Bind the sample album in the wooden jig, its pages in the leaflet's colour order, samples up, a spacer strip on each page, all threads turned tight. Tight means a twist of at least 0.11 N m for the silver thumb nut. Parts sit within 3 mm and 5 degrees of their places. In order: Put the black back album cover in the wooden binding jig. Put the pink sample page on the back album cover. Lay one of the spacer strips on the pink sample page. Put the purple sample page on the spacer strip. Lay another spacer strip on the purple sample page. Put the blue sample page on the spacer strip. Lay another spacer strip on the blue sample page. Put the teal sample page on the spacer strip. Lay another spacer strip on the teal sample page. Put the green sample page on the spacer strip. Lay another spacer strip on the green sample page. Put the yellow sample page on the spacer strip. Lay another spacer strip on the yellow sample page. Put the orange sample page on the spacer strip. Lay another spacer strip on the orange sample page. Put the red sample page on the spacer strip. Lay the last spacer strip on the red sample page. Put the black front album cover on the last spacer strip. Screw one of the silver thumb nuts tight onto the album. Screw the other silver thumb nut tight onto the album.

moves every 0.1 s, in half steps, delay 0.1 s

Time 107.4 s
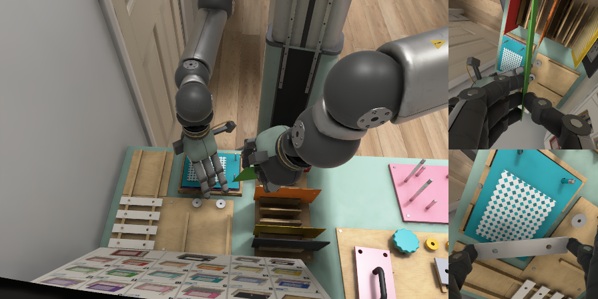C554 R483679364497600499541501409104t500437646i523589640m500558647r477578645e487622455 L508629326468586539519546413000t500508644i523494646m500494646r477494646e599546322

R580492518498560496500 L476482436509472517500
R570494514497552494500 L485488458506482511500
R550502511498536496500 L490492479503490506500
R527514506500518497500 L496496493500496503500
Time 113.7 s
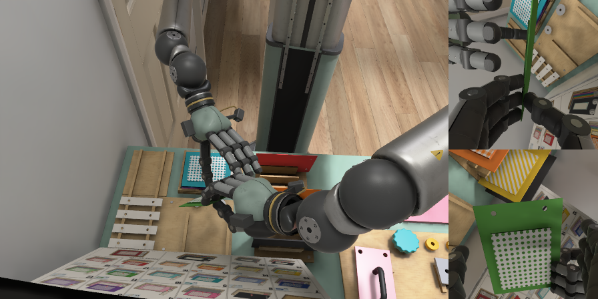C554 R495649338533552421555421472126t500425645i523574647m500574646r477574647e466614472 L491636318439565546520568429000t500508644i523494646m500494646r477494646e595561326

R513520466507502504500t500506500i500495500m500494500r500495500
R512514473t500509500i500492500m500491500r500492500
R507504493t500511500i500490500m500490500r500490500
Rt500510500i500489500m500494500r500489500
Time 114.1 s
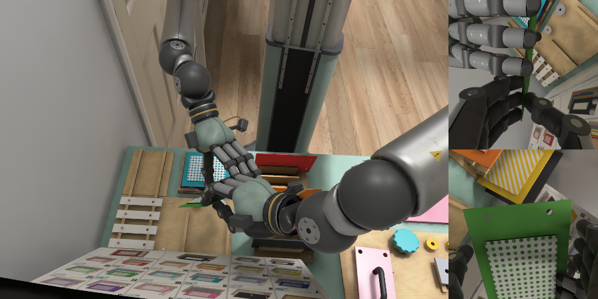C554 R496652333532555423556423469114t500433645i523566647m500565647r477566647e467617466 L491637318440565546520568429000t500508644i523494646m500494646r477494646e595561326

Rt500501501i500501500m500499500r500500501
Rt500503502i500500501m500498501r500500501 L502498504
Rt500506502i500500501m500497501r500499501
Rt500508502i500496501m500495501r500496501
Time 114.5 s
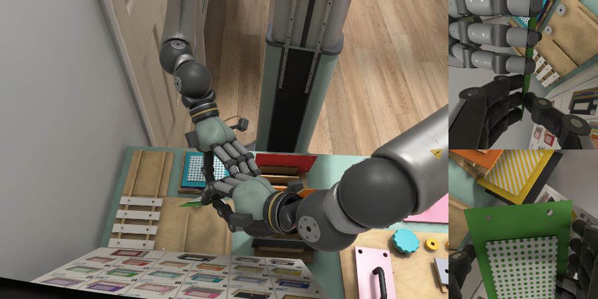C554 R496652333532555423556423469108t500436646i523563648m500562647r477563648e467617466 L491636318440565545520568429000t500508644i523494646m500494646r477494646e595561326

Rt500507501r500496500
Rt500507501i500497500m500495501
hold
Ri500497500r500497500
Rt500507500m500495500
Ri500497500 Lt500489495i500505498m500508496r500506497
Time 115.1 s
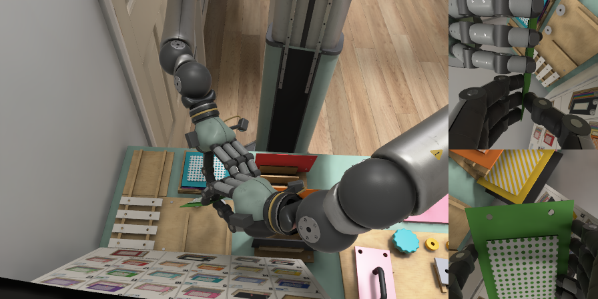C554 R496652333532555423556423469106t500438646i523561647m500561647r477561647e467617466 L491636318440565546520568429000t500508644i523494646m500494646r477494646e595561326

L500500503t500496498i500502499m500503499r500502499
R499500501 Lt500501500i500499500m500499500r500499500
L500502503
R500500503 Lt500501500m500499500r500499500
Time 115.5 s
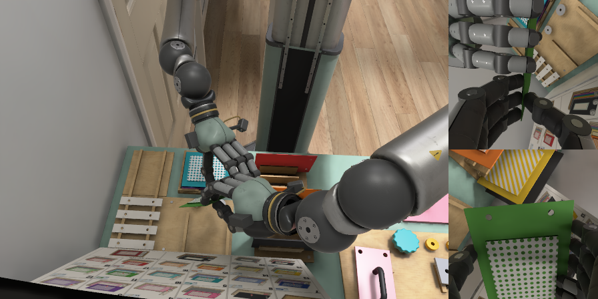C554 R496653333532555423556423469106t500437645i523561647m500561647r477561647e467617466 L491637318440565546520568429000t500509644i523492646m500493647r477493646e594562326

R500500503 L502500504t500501500i500499500r500499500
R500500503 L502500504t500503500i500497500m500497500r500497500
R500500503 L500502503t500508500i500492500m500492500r500494500
R499502504 L500500503t500508500i500493500r500494500
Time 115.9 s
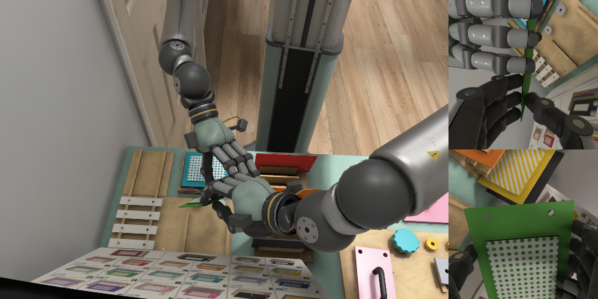C554 R496653333532555423556423469105t500438645i523561647m500561647r477561647e467617466 L490637318440565546520568429004t500512644i523490646m500490647r477490646e594562326

R493510507 L507490498t500505500r500495500
R485520513503502500500 L514482494
R485528527514510500500 L518476492t500501501
R487532540527522498500 L521474492500502500500
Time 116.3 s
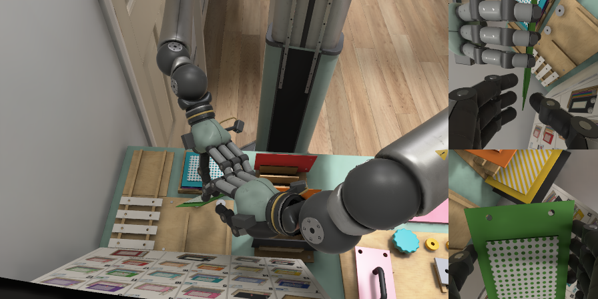C554 R493657336529559424555425463105t500438645i523561647m500561647r477561647e467616468 L493634317440565546520568429015t500517644i523485647m500484647r477485646e597560325

R493528548538536495500 L523488497496504496500
R499526554548548490500 L527506501491510492500
R500524555552554492500 L543522505481518485500
R500526555551552493500 L559532501474524478500
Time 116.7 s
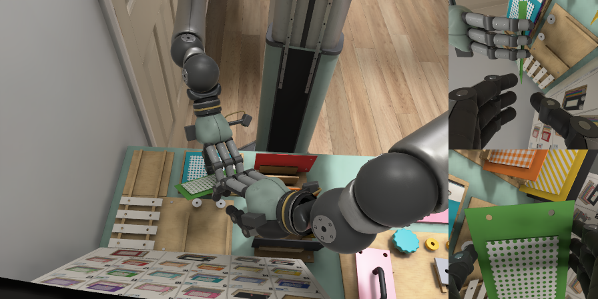C554 R491664348511580441532441426105t500438645i523561647m500561647r477561647e478617471 L499635317447572545519561423016t500518645i523484647m500484647r477485646e597556324

R501528554549548495500 L574540504468528473500
R500532552549542497500 L578544505465532470500
R499536554548534499500 L579544506465534467500
R497540552548528499500t500509501i500495500m500494501r500495500 L579546506465534467500e482466496
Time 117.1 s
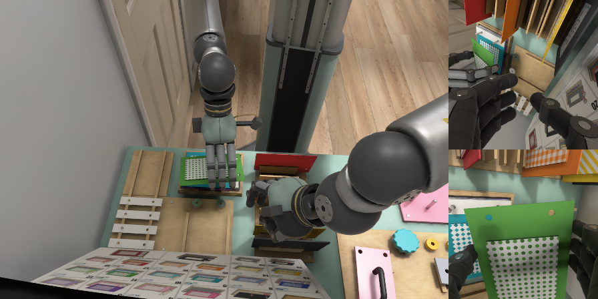C554 R491672360499596472504472404105t500438645i523561647m500561647r477561647e479619466 L517646317475591533509536407016t500517645i523484647m500484647r477485646e597549323

R497538544544518497500 L575542505465530470500
R498532534534508496500 L567536505470526474500
R501528520521504498500 L550526506480520481500
R502524510 L530516503487512488500
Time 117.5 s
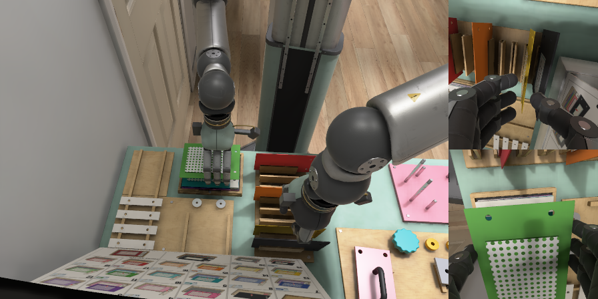C554 R490680368500600498494498400105t500438645i523561646m500561647r477561647e486621460 L531654317498599515495515401016t500517645i523484647m500484647r477485646e595545322

R499512504 L511506503493506493500
R499504501 L503502503
hold
R501498501
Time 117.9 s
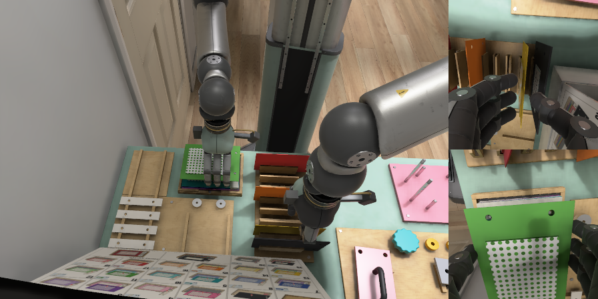C554 R490681368499600498494498400105t500438645i523561646m500561647r477561647e485621459 L533655317501599512493512401016t500517645i523484647m500484647r477485646e594545323

hold
hold
R499502501
R497504503
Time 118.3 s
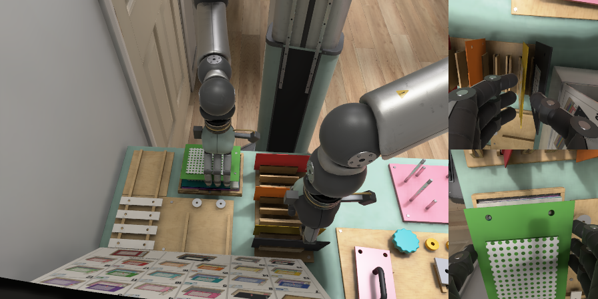C554 R490682368499600498494498400105t500438645i523561646m500561647r477561647e485621460 L533656317501599512493512401016t500517645i523484647m500484647r477485646e594545323

R499504504
R500504503
hold
hold
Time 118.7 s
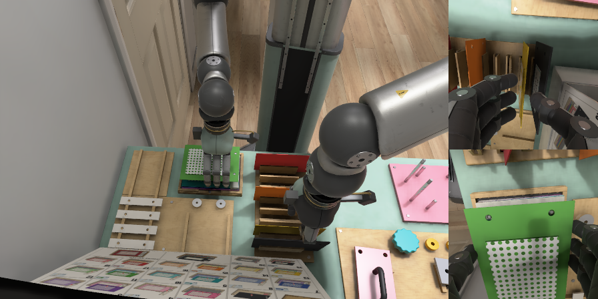C554 R490683368499600498494498400105t500438645i523561646m500561647r477561647e485621460 L533656317501599512493512401016t500517645i523484647m500484647r477485646e594545323

R501500501
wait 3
R501502501
R501506501
R500512503
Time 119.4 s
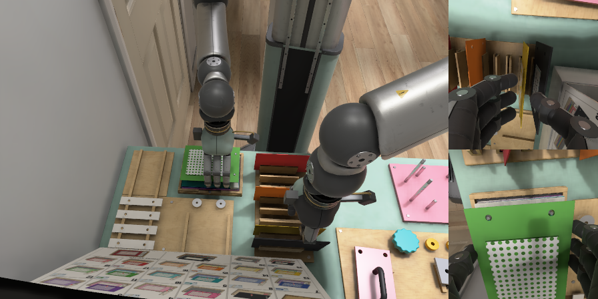C554 R490684368499600498494498400105t500438645i523561646m500561647r477561647e485621460 L533656317501599512493512401016t500517645i523484647m500484647r477485646e594545323

R500516503
R499518501
R500518500
R501510501
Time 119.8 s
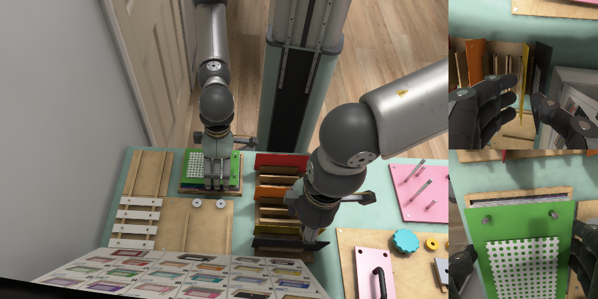C554 R490688368499600498494498400105t500438645i523561646m500561647r477561647e485621459 L533656317501599512493512401016t500517645i523484647m500484647r477485646e594545323

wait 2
Ri500497501m500495501r500496501
Rt500506502i500500501m500498501r500503501
Rt500499502i500518497m500504501r500513498
Rt500491501i500524494m500509501r500530491
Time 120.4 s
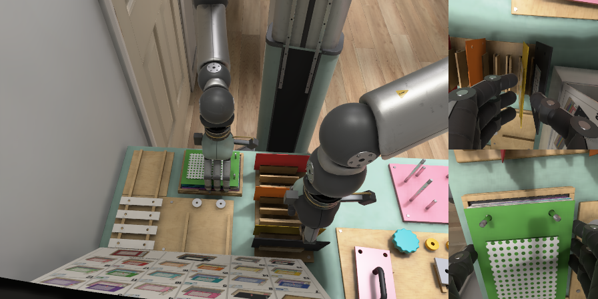C554 R490688368499600498494498400106t500438646i523562647m500562647r477563647e485621459 L533656317501599512493512401016t500517645i523484647m500484647r477485646e594545323

Rt500488500i500537484m500506501r500536484
Ri500526486m500509499r500527486
Rt500495499i500517489m500505499r500515490
Rt500496499i500506495r500507494
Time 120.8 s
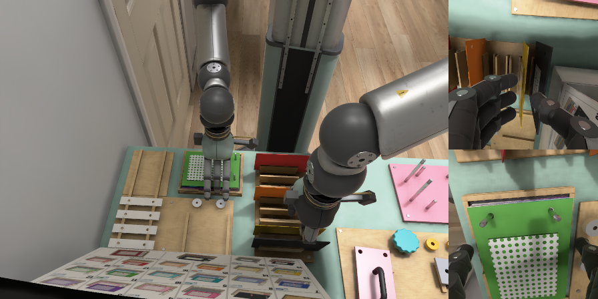C554 R490688368499600498494498400126t500427646i523599633m500571647r477598633e485621459 L533656317501599512493512401016t500517645i523484647m500484647r477485646e594545323

Rr500503497
R501496501 L499498504t500497500i500502500m500502500r500501501
R501484501r500503497 L486502506496500502500t500498500i500501500m500501500r500499501
R497470500500498500500 L466508509490500502500t500494498i500503499m500503499r500502499
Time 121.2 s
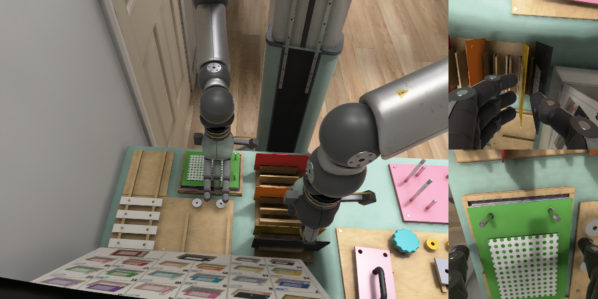C554 R490687368499600498494498400126t500424645i523602630m500573647r477599632e485621460 L532656317501599512493512401014t500517645i523485647m500485647r477485647e593545323

R483458495500486500500r500504496 L440514514482500502500t500498500i500501500m500502500r500502500
R467454488500472500500r500504496 L421522519475500503500t500497499
R447472480500460500500 L440534514479500502500t500494498i500503499m500503499r500503499
R433490472500452500500 L470544508489500500500t500500501i500502500m500501500r500501500
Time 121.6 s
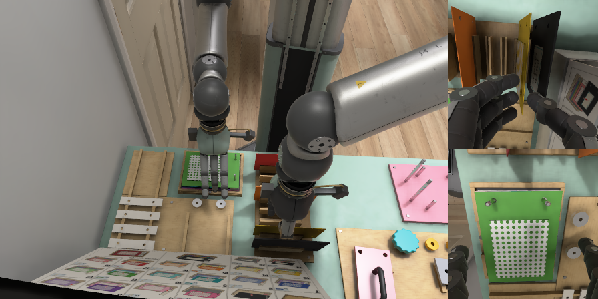C554 R485679366500600498509498400126t500424645i523602630m500573647r477600632e490622457 L519660320499600498492498400009t500513645i523486646m500487647r477487647e581549325

R430498469501450501500 L490538502t500497499m500502499r500502499
R431498471501448501500 L501526499t500503501m500500501r500500501
R429498471501446501500 L503514500
R429498471499444501500 Lt500502501
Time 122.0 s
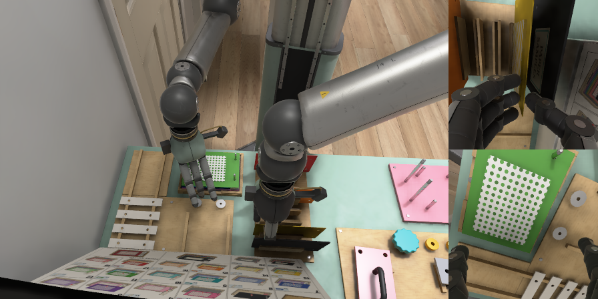C554 R469679359501600499547498412126t500424645i523602630m500573647r477600632e494623445 L517668320499600495493495400006t500512644i523488646m500488647r477488646e578554327

R427498469499440501500
R427498469501436501500
R429498471501432501500
R429498471499430501500
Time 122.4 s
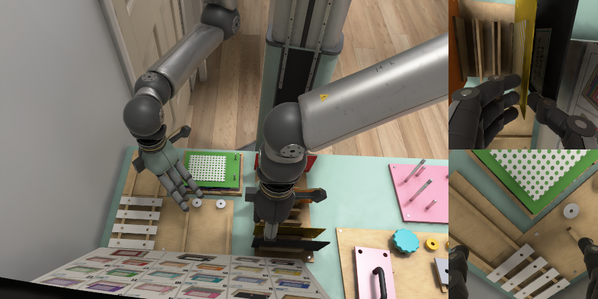C554 R453679352502600500582498443126t500424645i523602630m500573647r477600632e489623430 L516668320499600495493495400008t500514645i523488646m500488647r477488647e578554327

R437506473499432501500
R449516479499440501500
R470524488500458500500
R491526497500478500500
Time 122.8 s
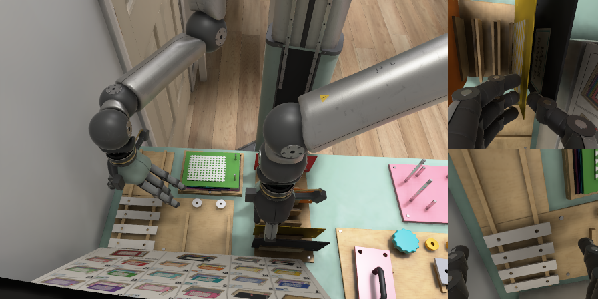C554 R440682346502600500599498487126t500424645i523602630m500573647r477600632e481621422 L516668320499600495493495400008t500514645i523488646m500488647r477488647e578554327

R501516501499490501500
R503504503
hold
hold
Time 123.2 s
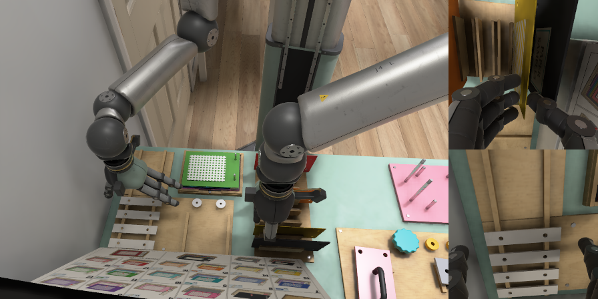C554 R439685346502600500600498494126t500424645i523602630m500573647r477600632e479621423 L516668320499600495493495400008t500514645i523488646m500488647r477488647e578554327

hold
hold
R501512501t500504500m500496500r500503497 Lt500496500i500503501m500505500r500504500
R503526500501500501500t500507500m500493500 Lt500495500i500504501m500506500r500506500
R503532503t500510500m500490500 Lt500494500i500505500m500506500
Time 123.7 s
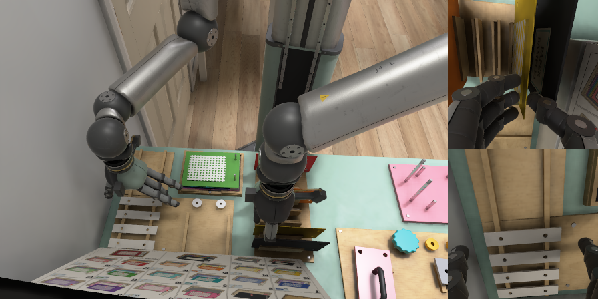C554 R439687346502600500600498494126t500426645i523602630m500571647r477600632e477621424 L516668320499600495493495400005t500512645i523489647m500490647r477489647e578554327

R501528501t500511500m500490500 Lt500494499i500506499m500505499r500506499
R501516501t500503501m500497501r500503497 Lt500494497i500503498m500504498r500503498
R503504500t500506501i500498501m500489502r500501499 Lt500489494i500505497m500507496r500505497
Rt500495499i500500499m500498499r500504497 Lt500483491i500507496m500509495r500508496
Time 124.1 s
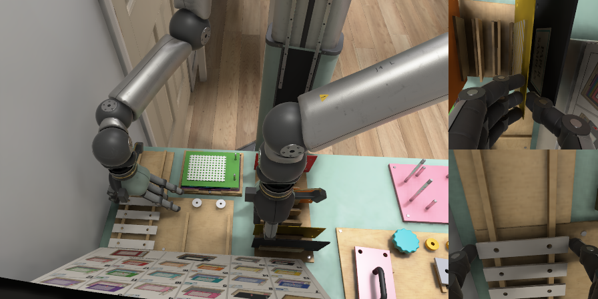C554 R439692346501600500600499494110t500435646i523602630m500562647r477599633e474621424 L516668320499600495493495400000t500510645i523493647m500493647r477493647e578554327

Rt500501500i500500499m500496500 Lt500484491m500508496
Rt500508502i500497503m500487502r500501499 Li500508497m500509497
Rt500517503i500496503m500475502r500496503
Rt500518503i500494505m500473501r500494505
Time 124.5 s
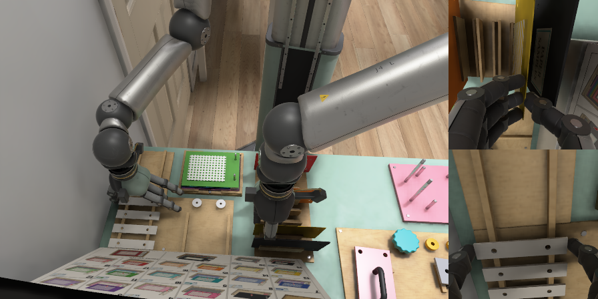C554 R439692346501600500600499494106t500434646i523601631m500558648r477601631e474621424 L516668320499600495493495400000t500508645i523493646m500493646r477494646e578554327

Rt500520501i500494505m500472499r500494505
Ri500493505m500472499r500494505
Rr500493505
R503498503i500493504r500494504 L503498500
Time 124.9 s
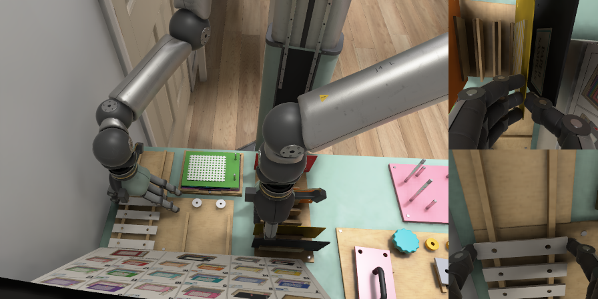C554 R439692346501600500600499494104t500436646i523593637m500558648r477594636e474621424 L516668320499600495493495400000t500509645i523493646m500493647r477494646e578554327

Rt500516502i500493504m500475500 L504498498
R504498501t500514502i500493504m500478500r500496502
Rt500512502i500493504m500481501r500495503
Rt500511502i500493503m500483501r500495503
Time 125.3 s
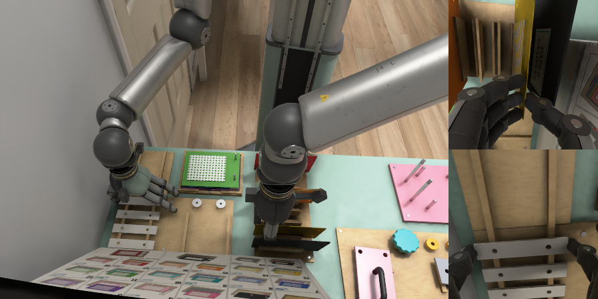C554 R440692346501600500600499494104t500436645i523585641m500558647r477587641e474621425 L516668320499600495493495400000t500509645i523493646m500493647r477494646e578554327

Rt500510502i500494503m500485501r500495503
R501490501t500508502i500495502m500487501 L503492500
R501476501r500498501 L503478497
R513460504500508500500t500513502i500499501m500481501 L501462493508500500500
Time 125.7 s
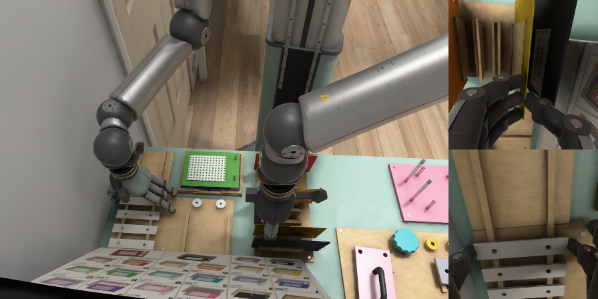C554 R439691346501600500600499494105t500435645i523578644m500558647r477583644e475621424 L517667320499600495493495400000t500509645i523493646m500493647r477494646e579552326

R533446512500522500500t500518502m500473500 L501448490525500497500e491470497
R556452520501542501500t500519502m500471500 L503436489540500496500e483466500
R576472525500566503500t500519502r500499500 L501424487548500496500
R587488530500578503500 L498408484540498499500
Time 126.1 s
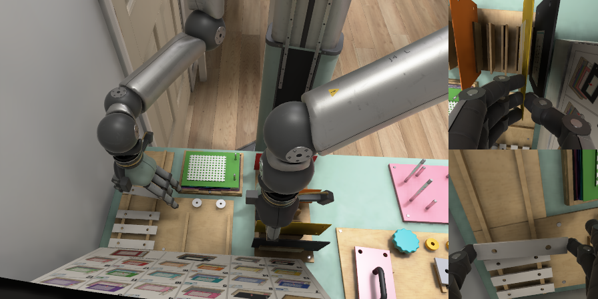C554 R448682349501600500595499470104t500436645i523578645m500558647r477582644e487623430 L517655317502598517493517402000t500508644i523494646m500494647r477494646e576546326

R589492532500578503500 L493392487521496504500e489442497
R591490532500576503500r500498501 L488402489513486510500e515442493
R591492532499574501500 L479438493513470518500
R593492530499570501500 L470464497518458525500
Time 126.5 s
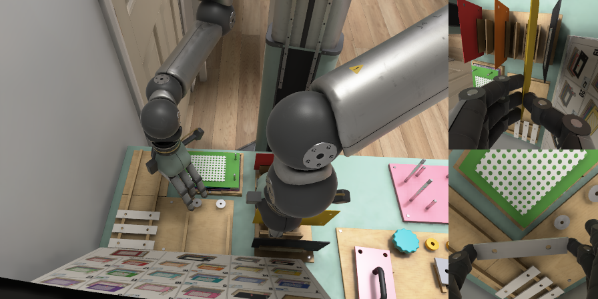C554 R468680356498600500562501421104t500436646i523578645m500558647r477580644e489623445 L514634314494594533499533406000t500508644i523494646m500494647r477494646e580536324

R590490527499562501500 L467472497521454528500
R591492529499558499500 L467476497519456526500
R590494530498554496500 L469476498515460525500
R584494530498548496500 L474480498512468520500
